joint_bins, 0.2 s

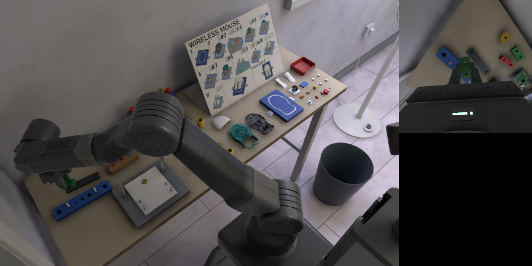R joints -47 49 57 0 68 -2, 552 425 89, 6 7 -100, 75 -66 0, 21. Torso joints 365. Base. Camera -125 396 945, 51 -38 -77, -62 -79 -2

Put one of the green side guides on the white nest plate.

119 105 170 124 110 178 0 128 128 128 128
